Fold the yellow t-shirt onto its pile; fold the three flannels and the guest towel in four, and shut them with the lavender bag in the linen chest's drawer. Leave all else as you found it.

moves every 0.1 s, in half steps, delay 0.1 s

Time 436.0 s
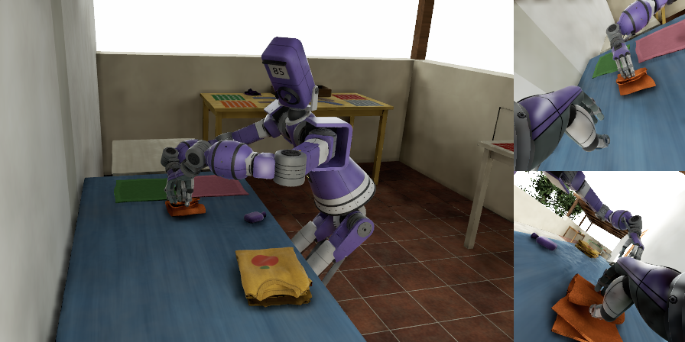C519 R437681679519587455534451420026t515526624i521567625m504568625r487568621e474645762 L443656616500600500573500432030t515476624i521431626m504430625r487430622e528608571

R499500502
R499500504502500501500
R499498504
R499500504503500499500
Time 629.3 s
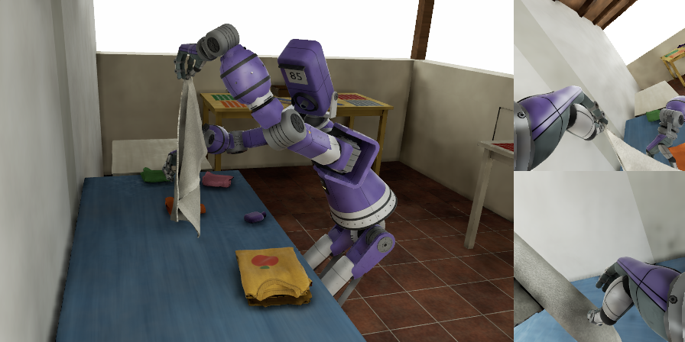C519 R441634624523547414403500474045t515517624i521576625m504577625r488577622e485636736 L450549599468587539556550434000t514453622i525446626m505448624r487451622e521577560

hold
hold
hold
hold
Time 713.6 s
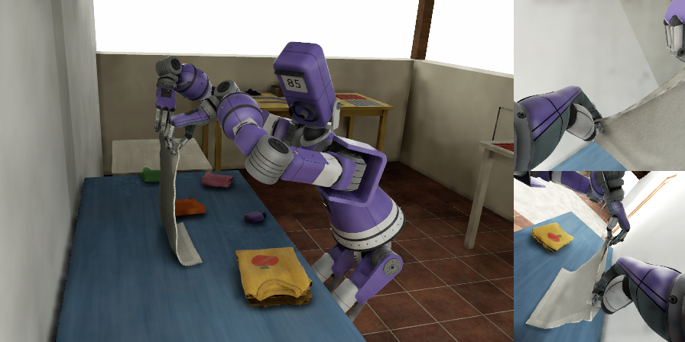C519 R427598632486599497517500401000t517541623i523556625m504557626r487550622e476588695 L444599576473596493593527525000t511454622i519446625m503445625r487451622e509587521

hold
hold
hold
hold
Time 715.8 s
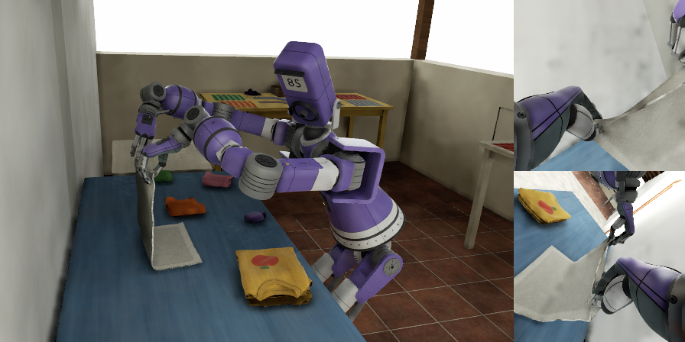C519 R407620623470595494520500402000t517541623i523556625m504557626r487550622e471597688 L426621570481598494593520530000t511454622i519446625m503445625r487451622e505598523

R470538487499502512500e494514494 L466540490499498497500e494512508
R470538487498504511500e498512496 L469538489501498498500
R470538487497504512500 L471538490
R472544491498502511500 L471544490
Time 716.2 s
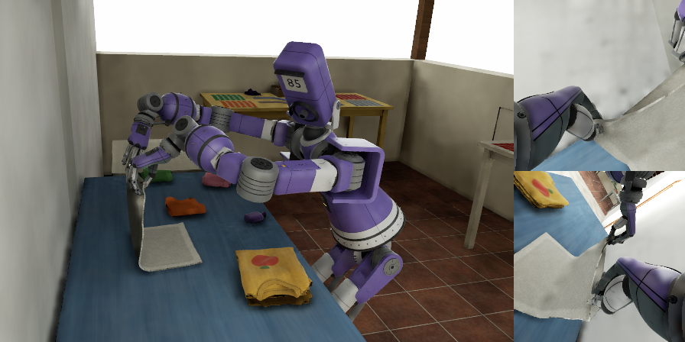C519 R400630620461592494517500402000t517541623i523556625m504557626r487550622e470601686 L418630567483598495593518531000t511454622i519446625m503445625r487451622e503603526

R472540491499502509500 L471540490500500500500
R474544492499500509500 L473546489
R477546492 L475548491
R488534497499500504500 L484538494
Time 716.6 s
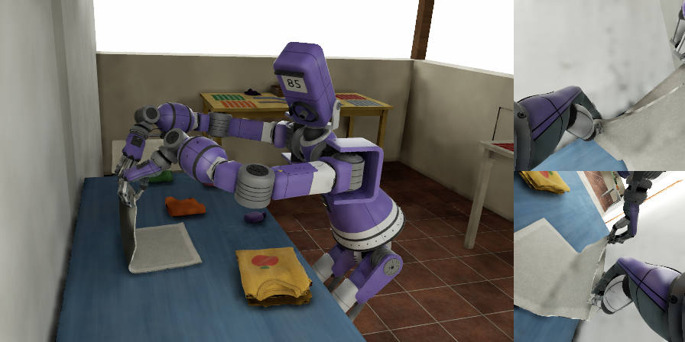C519 R394637619456589493517501401000t517541623i523556625m504557626r487550622e469605685 L413638566483598495593517531000t511454622i519446625m503445625r487451622e502606527

R502518501500500500500 L500520500
R521506509501498496500 L523510508499500502500e509502487
R537504513502496489500 L540506512498498503500e513500480
R548502518503494485500 L551504517498498506500e517500475
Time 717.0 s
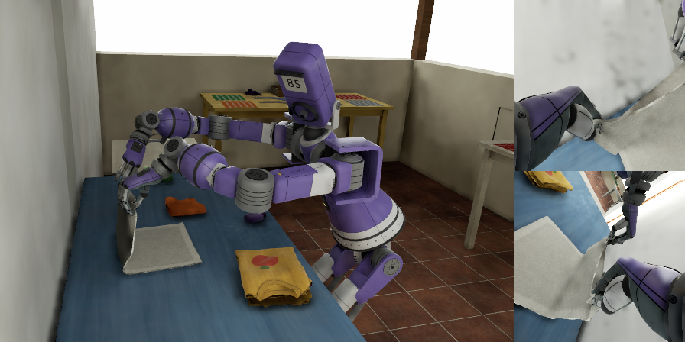C519 R396641619457590493518501402000t517541623i523556625m504557626r487550622e469608685 L414643566482598494593519531000t511454622i519446625m503445625r487451622e502609527

R556502520503494481500 L562504519498500506500
R556502520503494481500 L560504521498500506500
R553502518504494483500 L556506520497500505500
R547508517504494486500e511498524 L551512517498500503500
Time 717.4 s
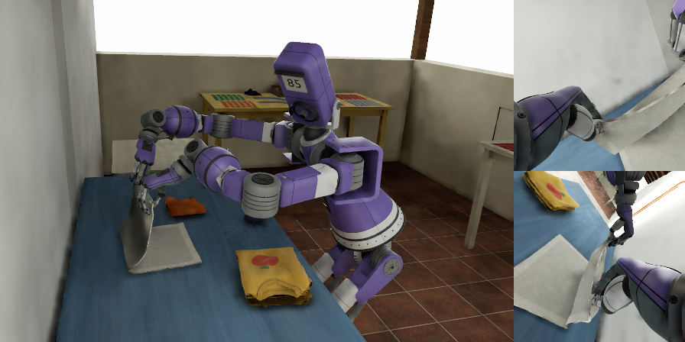C519 R409642624470595493523500403000t517541623i523556625m504557626r487550622e472608693 L428644571477597493592524531000t511454622i519446625m503445625r487451622e506611521

R542514516503494488500e512498525 L547518517498500503500
R541522515502494489500 L543524514498500506500
R541528515502494489500 L543530514498500506500
R537532513502494489500 L539532514497500505500
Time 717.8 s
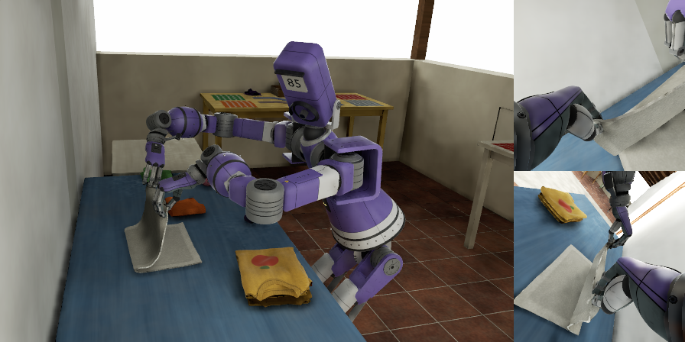C519 R419646627478597494527500404000t517541623i523556625m504556626r487550622e475609698 L437648574472596492591529531000t511454622i519446625m503445625r487451622e509614518

R536536512504496491500 L537536513497500505500
R533538512503496492500 L534538513498500506500e505518496
R533538512503496492500 L534540513498500506500
R530540513503496492500 L531540511497498505500
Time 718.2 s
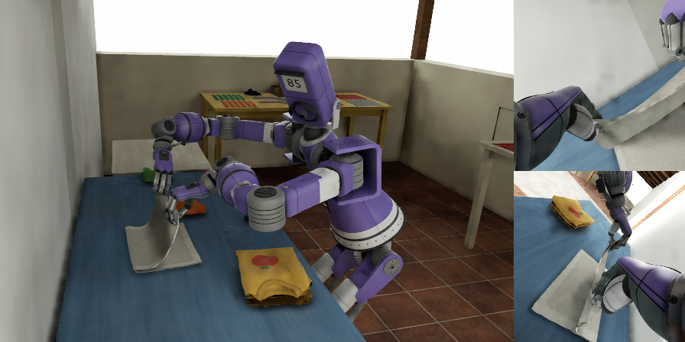C519 R426654629484599496530501405000t517541623i523556625m504556626r487550622e477612702 L445656576468594490589534530000t511454622i519446625m503445625r487451622e510619518

R527538511503498492500 L527538511497500505500
R525542509503498492500 L525538509498500506500
R523542508502498494500 L525540509498500506500
R522544507502498494500e509508511 L523542508498500506500
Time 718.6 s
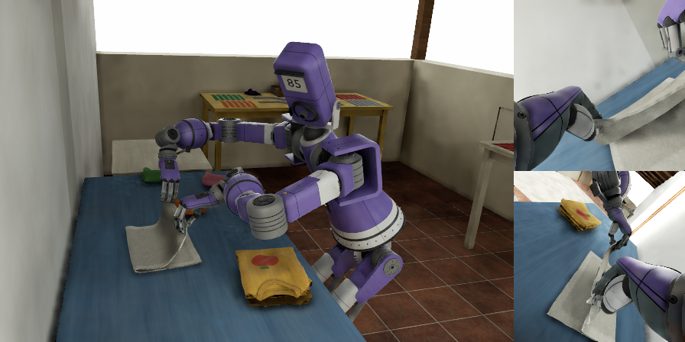C519 R432663631489599497532501405000t517541623i523556625m504556626r487550622e479616705 L450664578464593488588538530000t511454622i519446625m503445625r487451622e510625518

R522546507502500494500 L522542507496500507500
R517542507501500496500 L516538506496500507500
R516540506501500496500 L514536504498500506500e502520508
R509530504 L509526504e501512506
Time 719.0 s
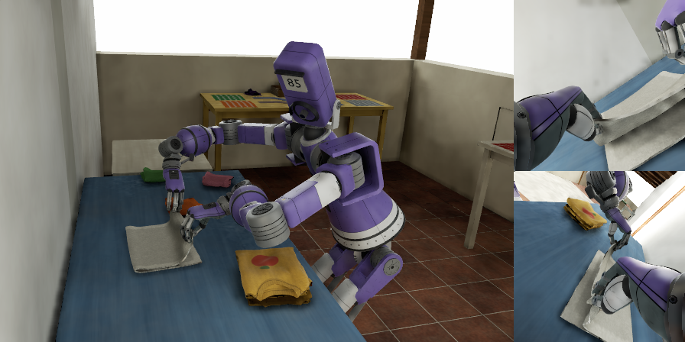C519 R436672633493600498532500405000t517541623i523556625m504556626r487550622e480618706 L454672580460590487586543529000t511454622i519446625m503445625r487451622e511630520

R506524502501500498500 L508520503499500502500e501510503
R503512502 L504512501499500502500
R502504501
hold
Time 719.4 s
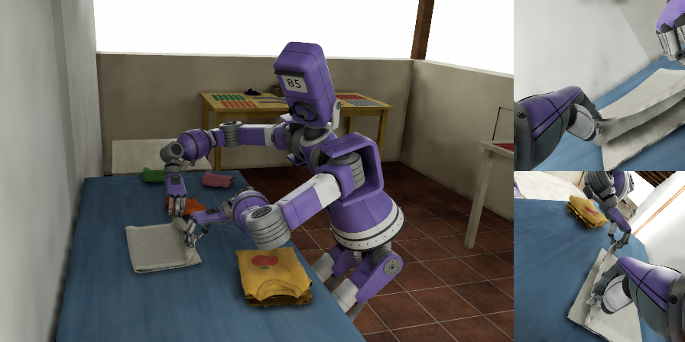C519 R437675633494600498532500405000t517541623i523556625m504556626r487550622e481619707 L455675580458590486585544529000t511454622i519446625m503445625r487451622e511632520

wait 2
R497492498 L496492499
R494482498 L494482498501500498500
R491472496499500502500 L491474496501500496500
R487464494498500503500 L486468496501498496500
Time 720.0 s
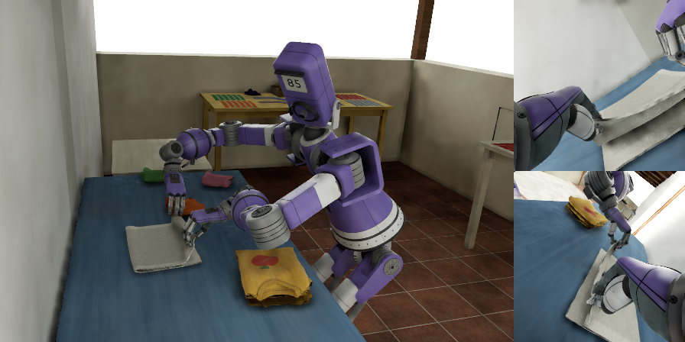C519 R436673633494600498532500405000t517541623i523556625m504556626r487550622e480618706 L454673580459590487586543529000t511454622i519446625m503445625r487451622e511630520

R481458492499500504500 L482462495501498496500
R478456493499500504500 L480456494502500494500e493466496
R477456492498500506500 L478456493502500494500e494464494
R477456492498500506500 L477458492502500494500e495470497
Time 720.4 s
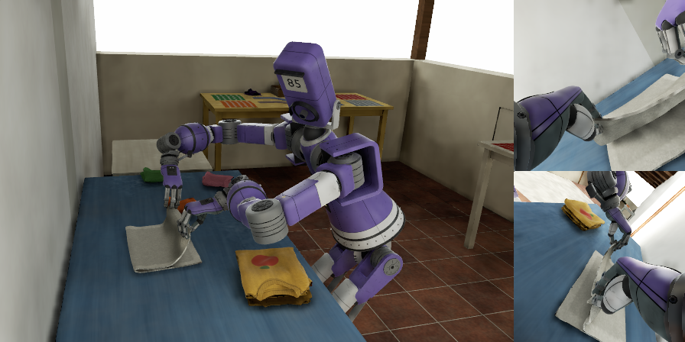C519 R432664631490599497532500405000t517541623i523556625m504556626r487550622e479615704 L450665578463592487587539530000t511454622i519446625m503445625r487451622e510624519

R475456491498502506500 L477460492502500494500e496472495
R475458491498502506500 L475460491502500494500
R475460491498502506500 L472458491503500495500
R472460491497502508500 L472460491503500495500
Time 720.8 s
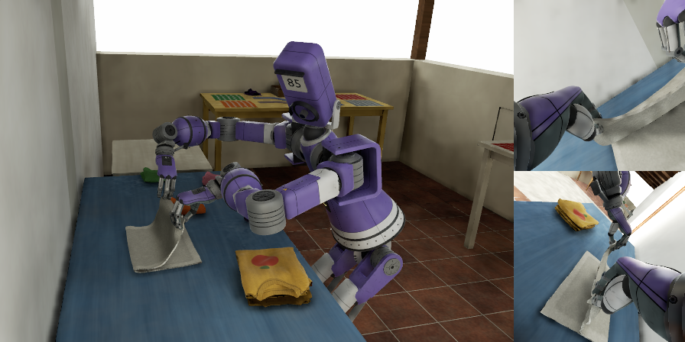C519 R427656630487599496531500405000t517541623i523556625m504556626r487550622e477613702 L446657577467594488589535530000t511454622i519446625m503445625r487451622e509620518

R469456489497502508500 L469456489501500496500
R470456487497502508500 L469456489501500496500
R469458489497504508500e487478479 L467456488502500494500
R464458488497504508500e490476479 L463456487502500494500
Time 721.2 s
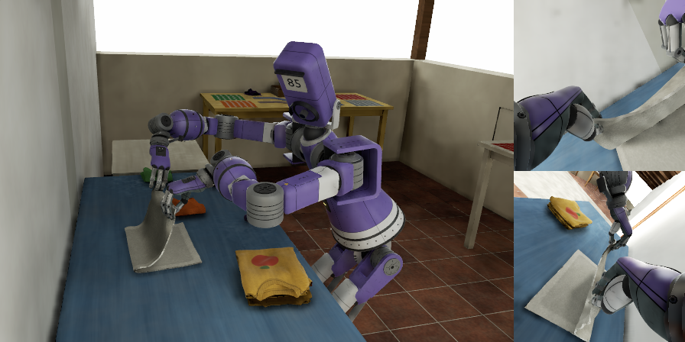C519 R420646627481598494529500404000t517541623i523556625m504556626r487550622e474609697 L439647575471595490590531531000t511454622i519446625m503445625r487451622e508614519

R464462488498504511500 L461460486503500495500
R464468486498504511500 L461466486503498495500
R461478486498506511500 L461476486502500494500e491478511
R461484486498506511500 L457484486501500496500e489482512
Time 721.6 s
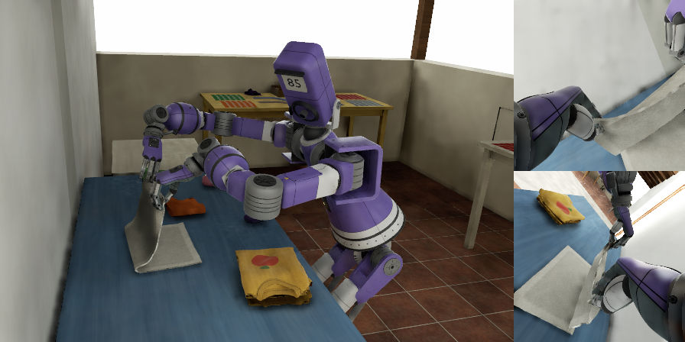C519 R413639625475597493527500404000t517541623i523556625m504556626r487550622e472606694 L432640572475596492591527532000t511454622i519446625m503445625r487451622e507610520

R458494484496506514500 L453492483501500496500e487490516
R454498482496506517500 L449498483502500494500e489496517
R450504481496508517500 L448502480503500492500e487496520
R447504482495508518500 L446504481503500495500e485496523
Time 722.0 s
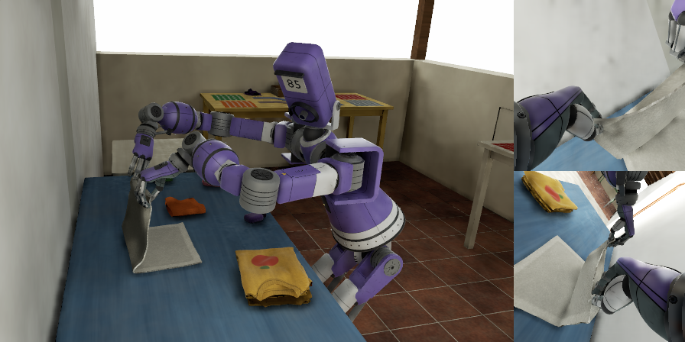C519 R402637621464593492522500402000t517541623i523556625m504556626r487550622e470605687 L421638569480598493592521531000t511454622i519446625m503445625r487451622e504607524

R453510483496506517500 L452508482503500495500
R461508486497504515500 L459508485
R472524488 L469522489
R480538494499502504500 L478536493
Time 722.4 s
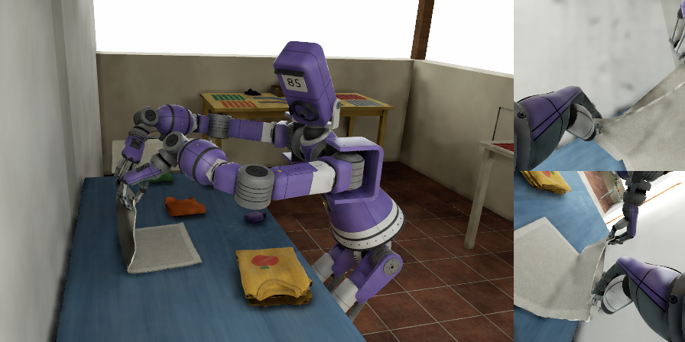C519 R393639618454589492518500402000t517541623i523556625m504556626r487550622e468607682 L411640565483598495593518532000t511454622i519446625m503445625r487451622e501608529

R491544496 L491544496
R503538502 L503538502
R522530510501498496500 L525532509498500503500
R538522515502496489500 L542524513497500508500
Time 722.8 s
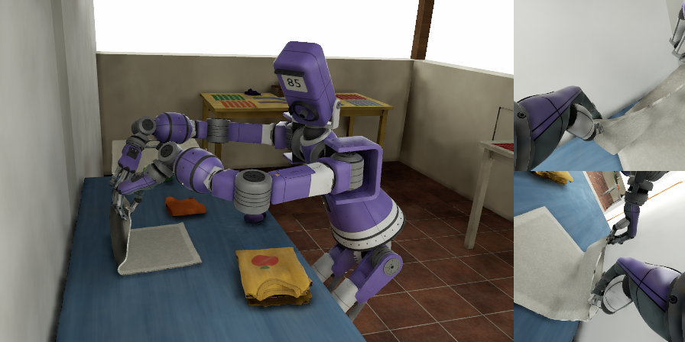C519 R391646617453588492517500402000t517541623i523556625m504556626r487550622e468611682 L410647565483598495593518532000t511454622i519446625m503445625r487451622e501612529

R548518518503496485500e509500533 L552520515497498508500e519512472
R551518517504496483500e511498534 L553520518497498508500e519510474
R548520518503494485500e512502529 L550522519496500507500e516514479
R542524516503494488500 L545524515497500505500e512514486
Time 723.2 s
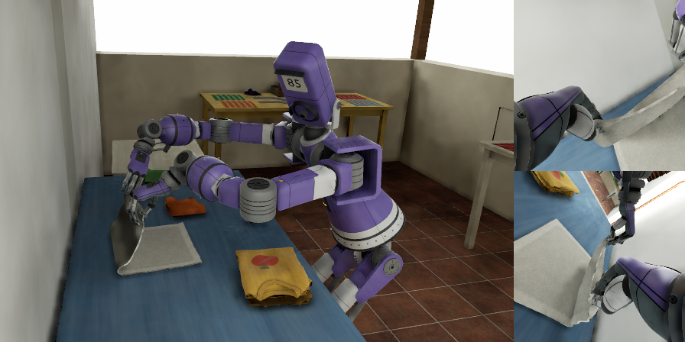C519 R402651621463593492521500402000t517541623i523556625m504556626r487550622e471612691 L421653568476597492591525532000t511454622i519446625m503445625r487451622e505616523

R541526515503494488500 L543528514498500506500
R539524514503494488500 L543526514498500506500
R538526515503494488500 L542528516498500506500
R539530514503496488500 L541530515497500508500
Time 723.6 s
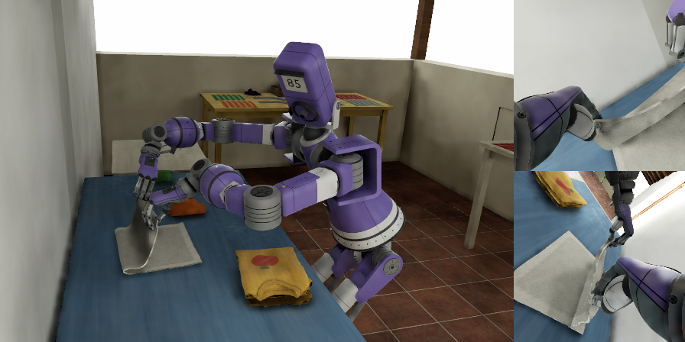C519 R411657624471596493525501403000t517541623i523556625m504556626r487550622e473614695 L430658571472595490590530531000t511454622i519446625m503445625r487451622e508620520

R536530514503496488500 L539532514496500507500
R534530513503494488500 L539532514496500507500
R536532512503494488500 L539534514498500506500e507520500
R534532513502496489500 L537534513498500506500e507520500
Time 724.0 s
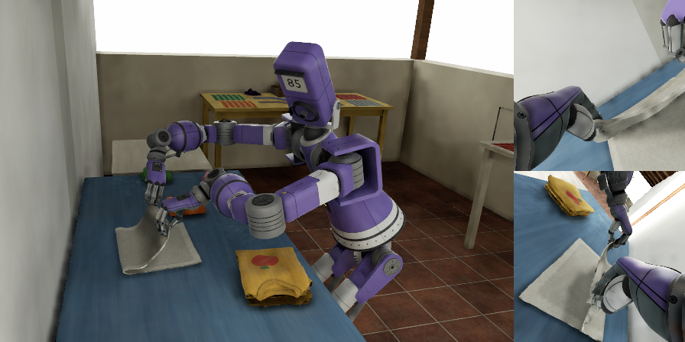C519 R419663627480598494529500404000t517541623i523556625m504556626r487550622e475617698 L438665574466593488588536530000t511454622i519446625m503445625r487451622e510625519

R534534513502496489500 L536536512497500508500e506524502
R533536512503496492500 L533536512496500507500
R529534510503496492500 L531534511497500505500
R525530509503498492500 L527532511498500506500
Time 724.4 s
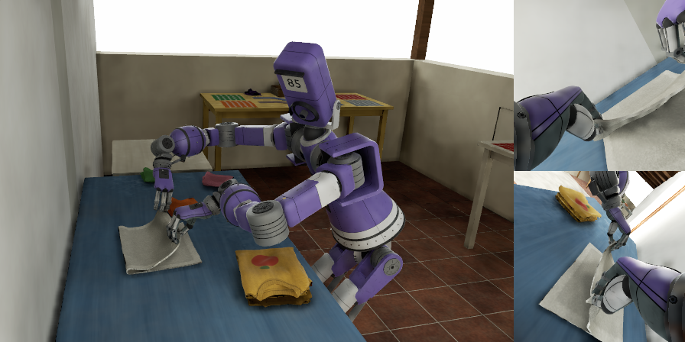C519 R426671630486599496531500405000t517541623i523556625m504556626r487550622e477620701 L445672577461591487586541529000t511454622i519446625m503445625r487451622e511630520

R520524506502498494500 L522526507
R514520504502498497500e504500505 L516518506498500503500
R508510503 L508510503
R502502501
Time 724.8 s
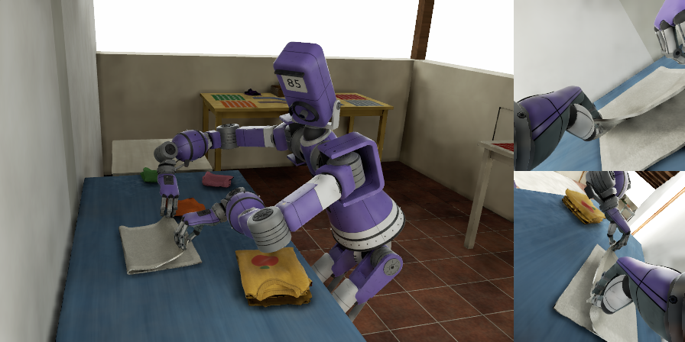C519 R430675631490599497532500405000t517541623i523556625m504556626r487550622e478621702 L449676578459590486585544529000t511454622i519446625m503445625r487451622e512634520

hold
hold
hold
R497494498 L497494501
R494488498499500502500 L494488498
